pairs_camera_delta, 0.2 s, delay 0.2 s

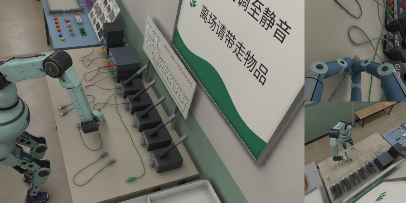R -312 75 1776, 0 -18 98, 93 -37 -6, 6, tips 0 -14 146, 3 2 141, -12 9 146. Base. Camera 1358, 13 -72 -69

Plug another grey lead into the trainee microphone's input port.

position x=+75 y=+16 z=-42 rotation rx=-2.8 ry=+21.5 rz=+20.1 grip=-6 thumb thumb_x=+0 thumb_y=+14 thumb_z=-6 index index_x=-6 index_y=-3 index_z=-4 middle middle_x=+15 middle_y=-17 middle_z=-11 | base forward=+0 left=+0 turn_left=+0.0
